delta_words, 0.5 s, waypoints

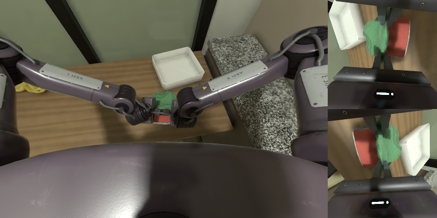R 46 593 284, -12 82 56, 8 -55 83, 6. L -46 592 293, 22 82 53, -8 55 -83, 8. Base. Head 0 64. Camera 720, 0 90 43, 100 0 0

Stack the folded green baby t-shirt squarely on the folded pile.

R down 24 near 14 tipaway 4 open 1 L down 24 near 15 tipaway 4 close 4 B500500500
